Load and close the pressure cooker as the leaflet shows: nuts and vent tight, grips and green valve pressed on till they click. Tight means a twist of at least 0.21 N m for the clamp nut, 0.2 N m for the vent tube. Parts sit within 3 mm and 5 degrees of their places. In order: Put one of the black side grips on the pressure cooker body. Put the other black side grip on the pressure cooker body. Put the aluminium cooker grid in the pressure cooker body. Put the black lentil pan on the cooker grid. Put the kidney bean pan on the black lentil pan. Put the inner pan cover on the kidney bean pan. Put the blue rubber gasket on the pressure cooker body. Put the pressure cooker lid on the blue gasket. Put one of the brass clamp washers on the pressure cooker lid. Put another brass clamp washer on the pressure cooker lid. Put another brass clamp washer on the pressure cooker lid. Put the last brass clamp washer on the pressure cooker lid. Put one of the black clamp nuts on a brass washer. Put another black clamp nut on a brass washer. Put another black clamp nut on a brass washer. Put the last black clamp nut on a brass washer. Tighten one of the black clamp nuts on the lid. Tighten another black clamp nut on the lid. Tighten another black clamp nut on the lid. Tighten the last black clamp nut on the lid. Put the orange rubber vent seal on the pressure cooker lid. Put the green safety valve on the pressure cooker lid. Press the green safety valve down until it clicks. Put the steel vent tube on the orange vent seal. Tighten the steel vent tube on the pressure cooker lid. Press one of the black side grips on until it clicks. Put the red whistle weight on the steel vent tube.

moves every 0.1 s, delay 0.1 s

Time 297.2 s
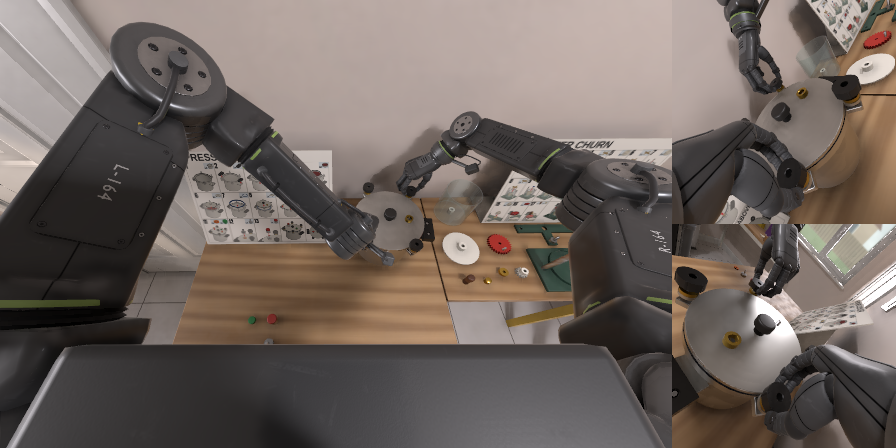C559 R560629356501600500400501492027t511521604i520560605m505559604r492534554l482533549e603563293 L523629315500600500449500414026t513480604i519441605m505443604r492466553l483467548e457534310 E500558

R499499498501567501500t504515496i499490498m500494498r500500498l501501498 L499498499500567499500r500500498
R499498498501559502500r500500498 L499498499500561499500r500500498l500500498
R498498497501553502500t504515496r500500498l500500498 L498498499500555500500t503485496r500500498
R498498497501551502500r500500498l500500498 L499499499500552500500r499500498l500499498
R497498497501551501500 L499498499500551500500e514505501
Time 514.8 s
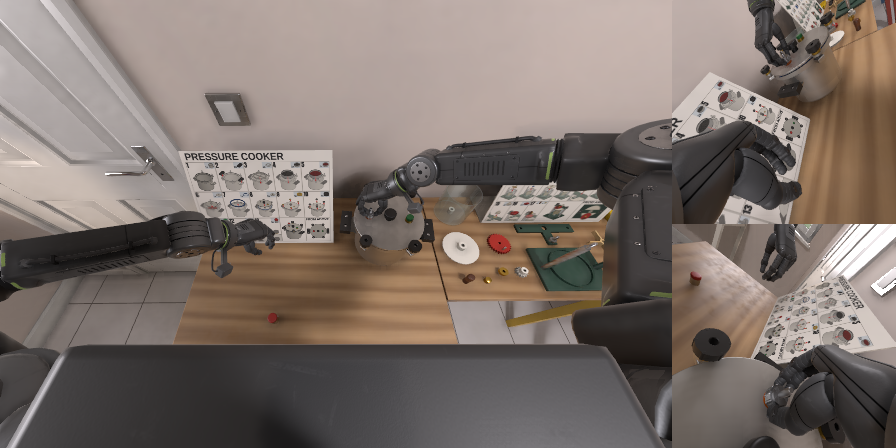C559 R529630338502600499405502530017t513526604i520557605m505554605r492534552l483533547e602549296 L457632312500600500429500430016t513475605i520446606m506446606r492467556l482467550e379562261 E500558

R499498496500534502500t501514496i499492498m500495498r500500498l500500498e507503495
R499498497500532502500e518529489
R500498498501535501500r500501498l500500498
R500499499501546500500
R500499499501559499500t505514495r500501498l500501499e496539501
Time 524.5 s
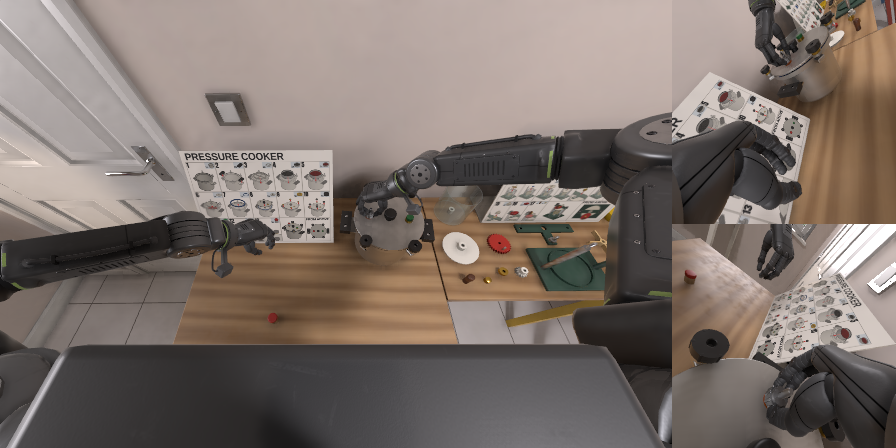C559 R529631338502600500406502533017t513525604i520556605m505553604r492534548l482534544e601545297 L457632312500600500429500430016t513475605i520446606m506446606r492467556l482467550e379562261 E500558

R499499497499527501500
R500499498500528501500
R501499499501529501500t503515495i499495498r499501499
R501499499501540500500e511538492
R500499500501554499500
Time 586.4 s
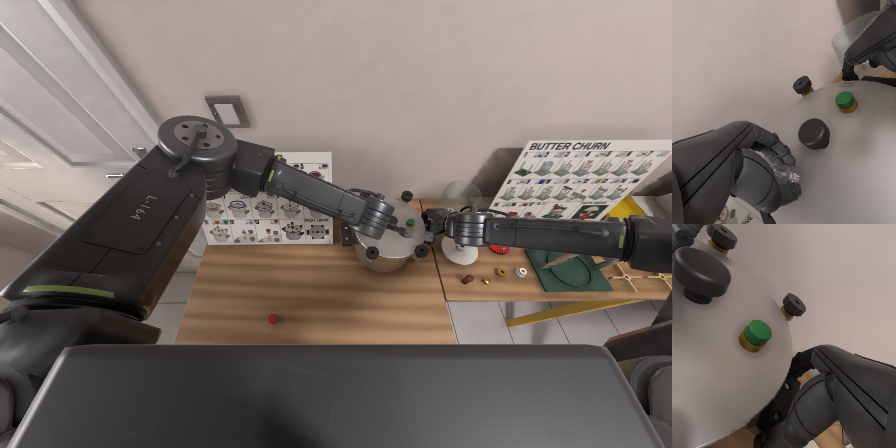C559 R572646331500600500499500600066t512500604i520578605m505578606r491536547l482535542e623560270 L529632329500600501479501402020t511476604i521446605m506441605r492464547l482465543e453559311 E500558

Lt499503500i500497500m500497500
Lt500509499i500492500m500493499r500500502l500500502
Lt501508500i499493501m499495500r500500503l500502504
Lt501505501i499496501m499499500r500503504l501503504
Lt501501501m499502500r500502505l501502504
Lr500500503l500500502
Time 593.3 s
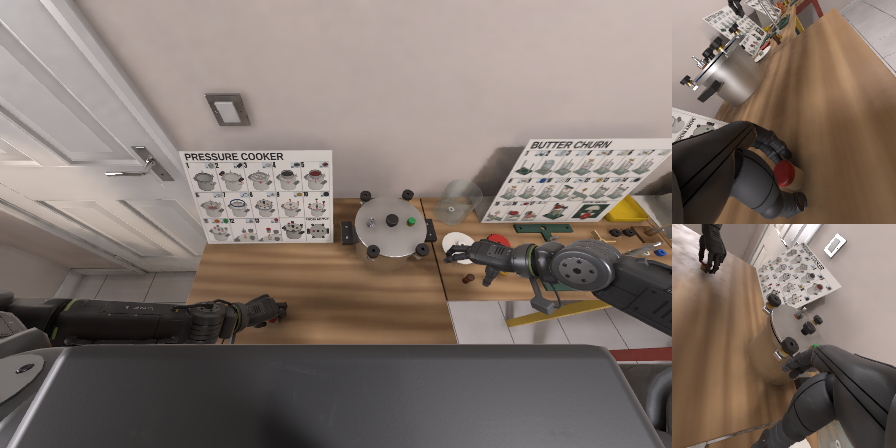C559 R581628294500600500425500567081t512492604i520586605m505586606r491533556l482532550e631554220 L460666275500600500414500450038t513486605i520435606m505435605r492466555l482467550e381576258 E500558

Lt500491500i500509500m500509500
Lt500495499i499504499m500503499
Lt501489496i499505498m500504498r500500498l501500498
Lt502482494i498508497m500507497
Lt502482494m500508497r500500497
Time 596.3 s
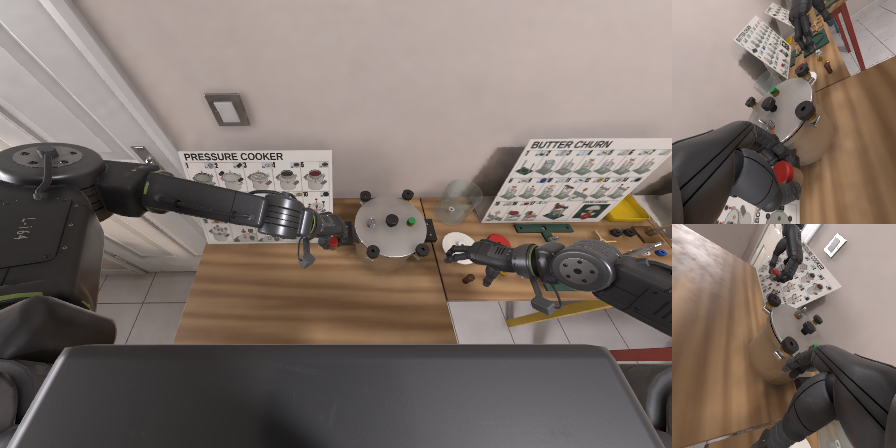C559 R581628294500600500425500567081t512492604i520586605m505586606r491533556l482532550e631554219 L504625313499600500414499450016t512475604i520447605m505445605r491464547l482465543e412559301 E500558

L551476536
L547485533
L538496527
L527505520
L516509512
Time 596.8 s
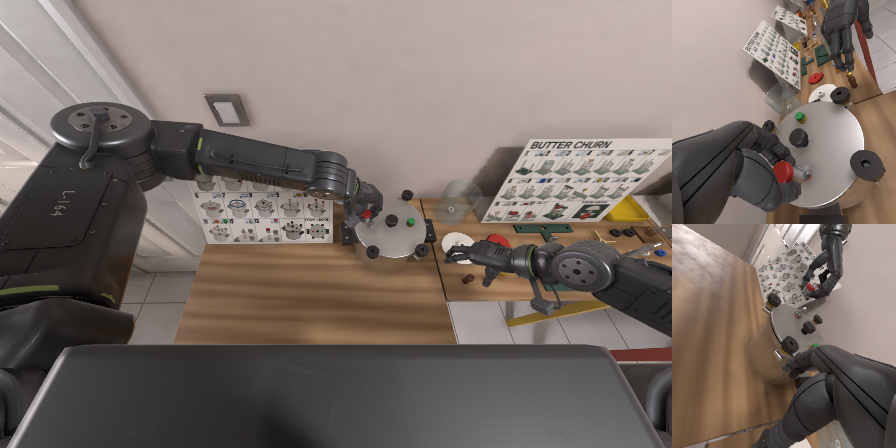C559 R581628294500600500425500567081t512492604i520586605m505586606r491533556l482532550e631554220 L524617326500600500413500451016t512475604i520447605m505445605r491464547l482465543e431552310 E500558

hold
L501504501
hold
hold
L499500499
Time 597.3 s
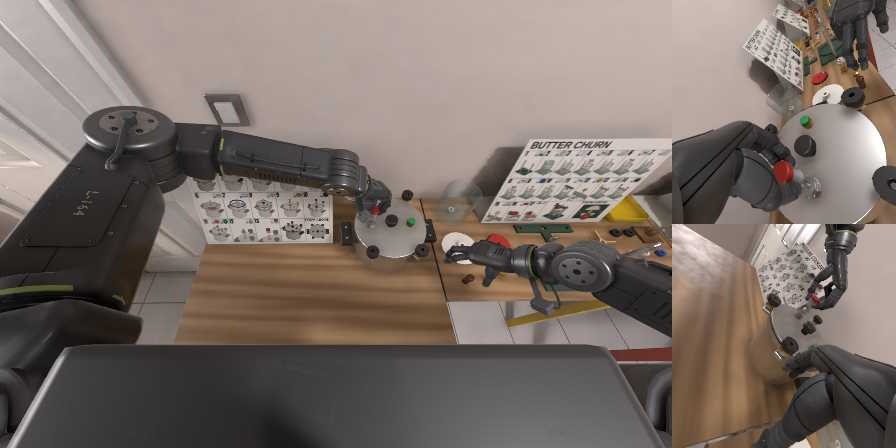C559 R581628294500600500425500567081t512492604i520586605m505586606r491533556l482532550e631554219 L528619330500600500413500451016t512475604i520447605m505445605r491464547l482465543e436554311 E500558

L499500499
L498502499500499500500
L498505498
L498507498
L498507498t503483494i498507498m500510496
L499507499
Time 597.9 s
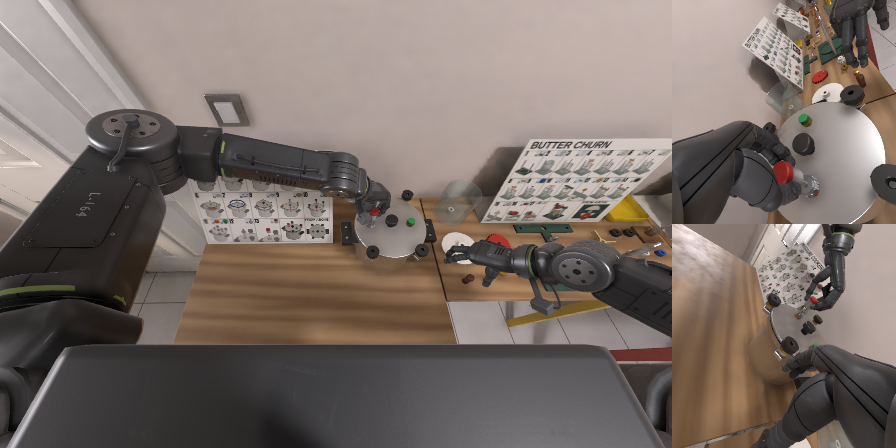C559 R581628294500600500425500567081t512492604i520586605m505586606r491533556l482532550e631554220 L528621330500600500413500450016t512475604i520447605m505445605r491464547l482465543e436556311 E500558

L499507499
L499508499
L499507499
L498505499
hold
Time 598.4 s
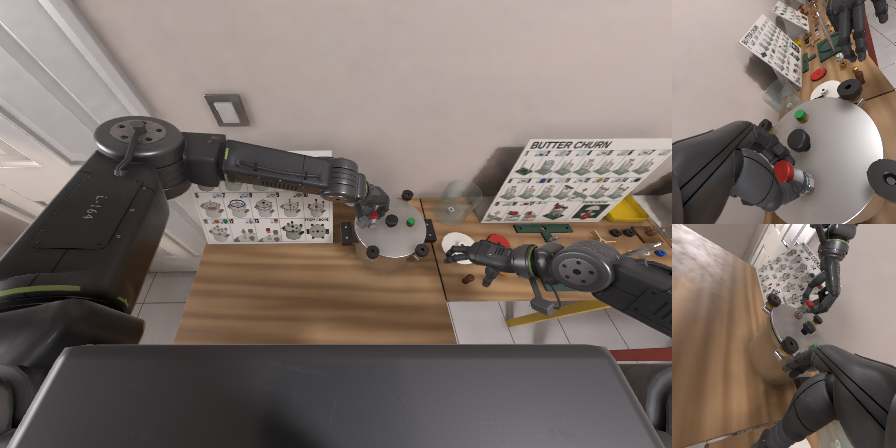C559 R581628294500600500425500567081t512492604i520586605m505586606r491533556l482532550e631554220 L528624330500600500413500450016t514474604i520447605m505445605r491464547l482465543e436558310 E500558

Lt500483494
hold
hold
L499499499
hold
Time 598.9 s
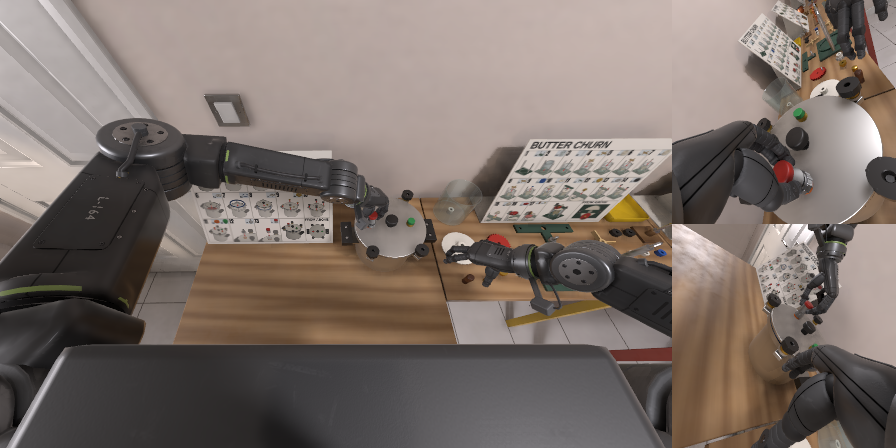C559 R581628294500600500425500567081t512492604i520586605m505586606r491533556l482532550e631554220 L528625330500600500413500450016t513474604i520447605m505445605r491464547l482465543e436558310 E500558

hold
L498499499
Le502495501
hold
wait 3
L499501499
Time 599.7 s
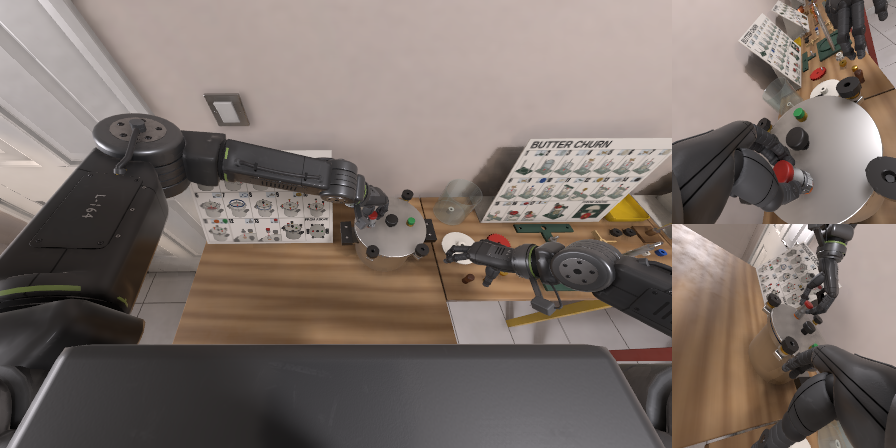C559 R581628294500600500425499567081t512492604i520586605m505586606r491533556l482532550e631554219 L528624330500600500414500450016t513474604i520447605m505445605r491464547l482465543e436557311 E500558

L499504499t499487496i499506498m500508497
Lt500496499i500502500m500503499
Lt500501500i500499500m500499500
Li500499500m500499500
Lt500501500i500498500m500498500
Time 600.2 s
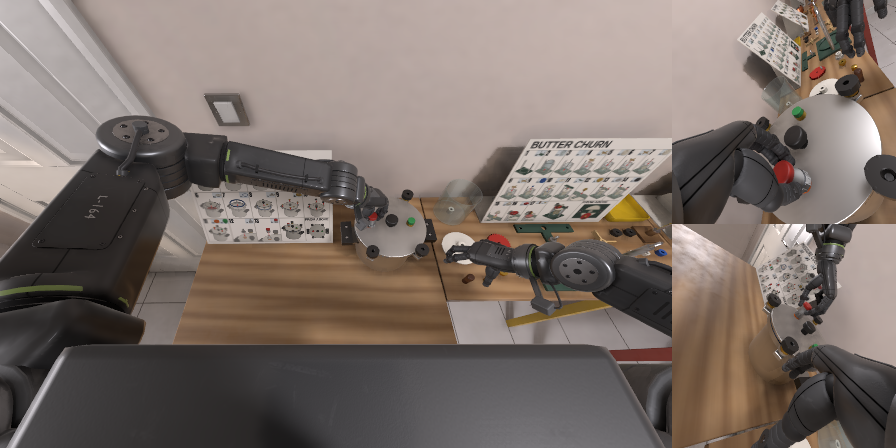C559 R581628294500600500425499567081t512492604i520586605m505586606r491533556l482532550e631554219 L528626330500600500413500450019t513476604i520446605m505444605r491464547l482465543e436558311 E500558

Lt500502500i500498500m500498500
Lt500506500i500494500m500494500r500501501l500501501
Lt500508500i500492500m500493500l500500502
Lm500495500r500501505l500501503
Lr500501504l501502505
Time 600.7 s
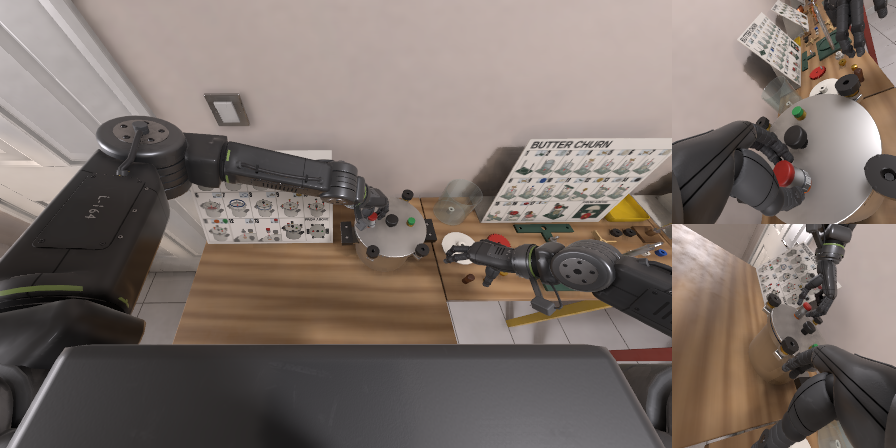C559 R581628294500600500425500567081t512492604i520586605m505586606r491533556l482532550e631554219 L528626330500600500413500450031t513482604i520439605m505438605r492465548l481465544e436558311 E500558

hold
Lr500501503l500500502
Ll500500501
Lt499501500l500500501
Lr500500502
Ll500500501
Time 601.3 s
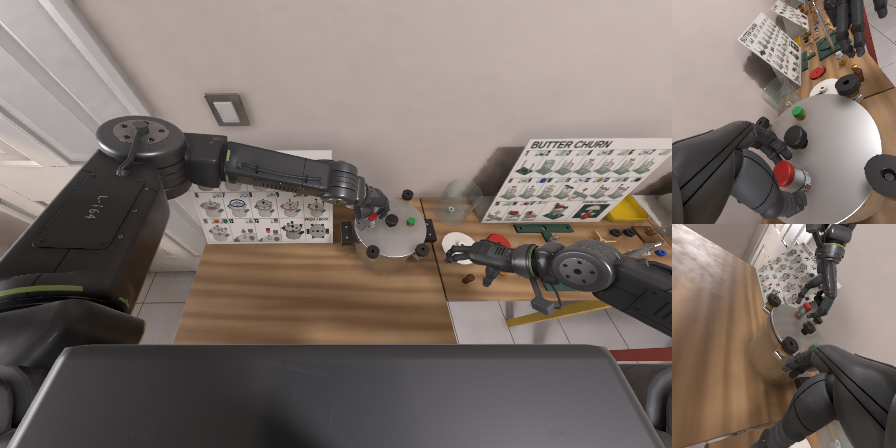C559 R581628294500600500425500567081t512492604i520586605m505586606r491533556l482532550e631554219 L528626330500600500413500450037t512486604i520436605m505436605r492467555l482467549e436558311 E500558

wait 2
L498490498
L497481498t500503500i500497500m500497500
L492474497
L485474494
L472477491500499501500t500503500i500497500m500497500
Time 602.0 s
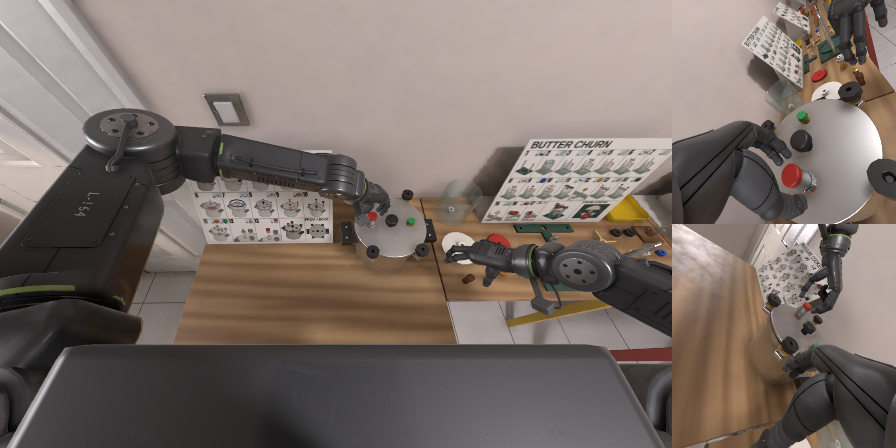C559 R581628294500600500425499567081t512492604i520586605m505586606r491533556l482532550e631554219 L527620329500600500413500450042t512488604i520433605m505433605r492467555l482467550e435555310 E500558

L459483487499497501500
L446490484499495500500t500505500i500495500m500495500
L436499481499494500500t500502500i500498500m500498500e443496476
L431507480500493500500t500505500i500495500m500495500
L430513479500492500500t501502500i500498500m500498500
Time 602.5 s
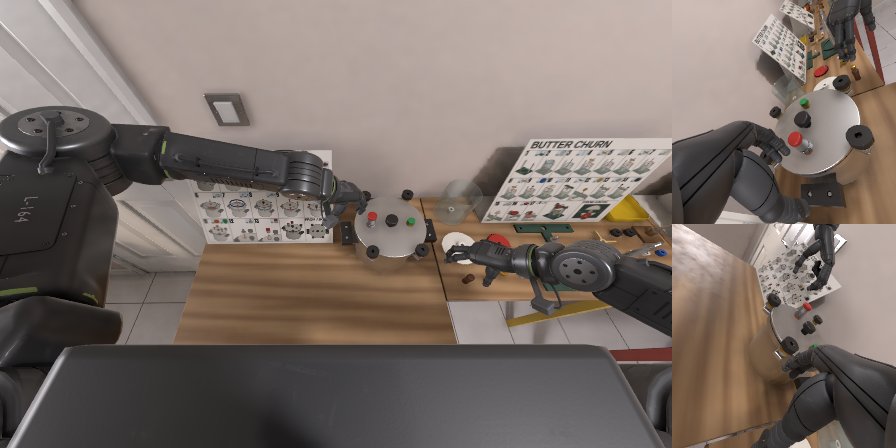C559 R581628294499600500425499567081t512492604i520586605m505586606r491533556l482532550e631554219 L509615324500600500416500445051t512492604i520429605m506429605r492467555l482467550e419551306 E500558

L431517479499491501500t501506500i500494500m500494500
L431520479499491501500t500502500i500498500m500498500
L431522480499491501500t500507500i500494500m500494500
L431524480499491500500t500502500i500498500m500498500e451506445
L432525481500492500500t500505500i500496500m500496500
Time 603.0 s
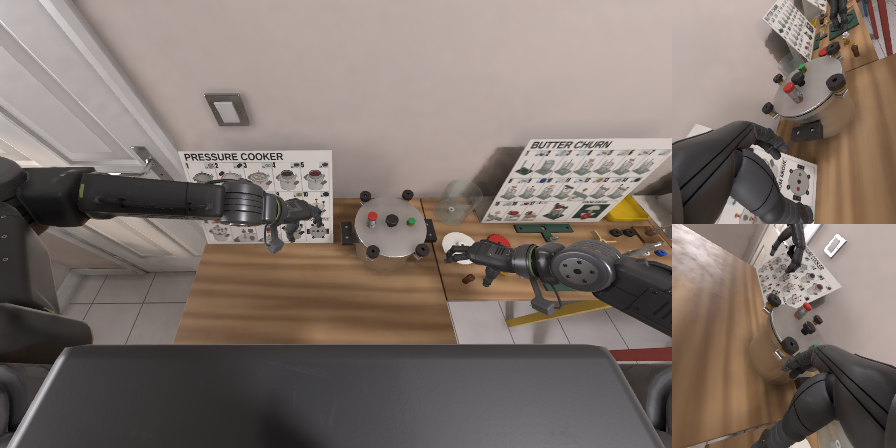C559 R581628294499600500425499567081t512492604i520586605m505586606r491533556l482532550e631554220 L482622317500600500423500436065t513499604i520422606m506422605r492467555l482467550e396555289 E500558

L435524482500493500500
L444521485500495501500
L455517487499496501500
L472511492
hold
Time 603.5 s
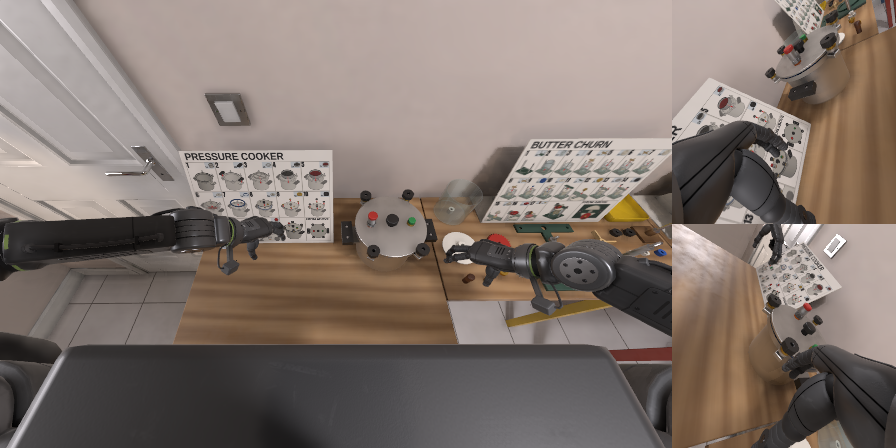C559 R581627294500600500425499567081t512492604i520586605m505586606r491533556l482532550e631554220 L459631312500600500429500430071t513503604i520420606m506420605r492467555l482467550e381556268 E500558

L495502498
hold
hold
hold
hold
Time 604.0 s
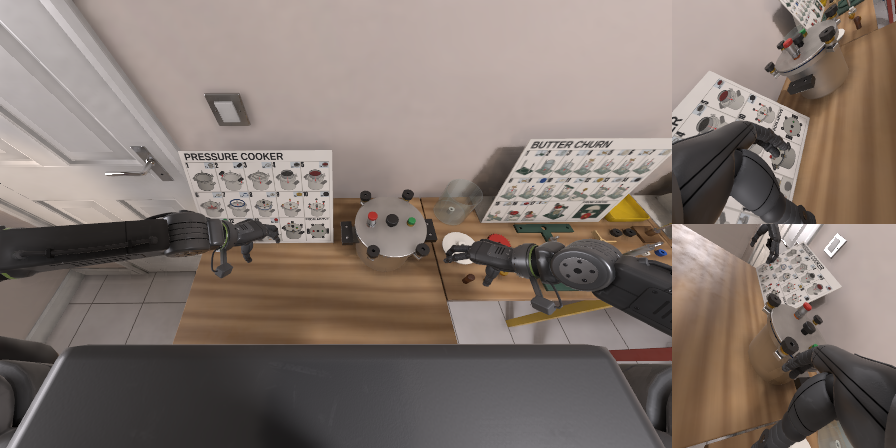C559 R581628294500600500425500567081t512492604i520586605m505586606r491533556l482532550e631554220 L457632311499600499429499429071t513503604i520420606m506420605r492467555l482467550e380556265 E500558

hold
hold
hold
hold
hold
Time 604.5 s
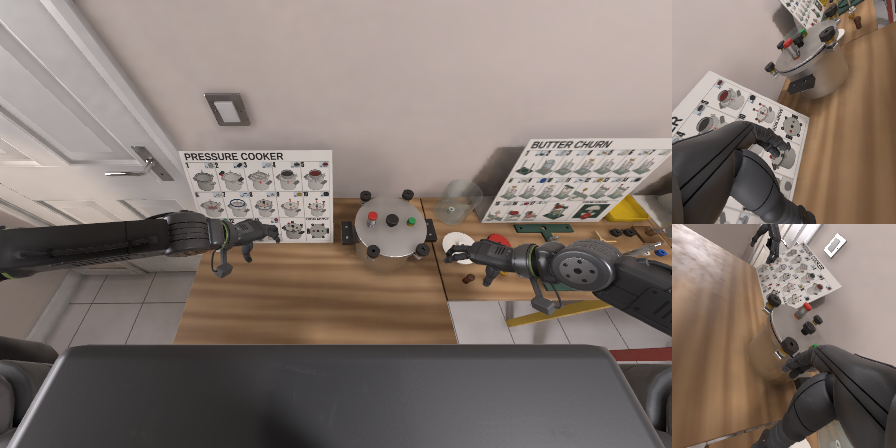C559 R581628294500600500425500567081t512492604i520586605m505586606r491533556l482532550e631554220 L457632311499600499429499429071t513503604i520420606m506420605r492467555l482467550e380556265 E500558

done
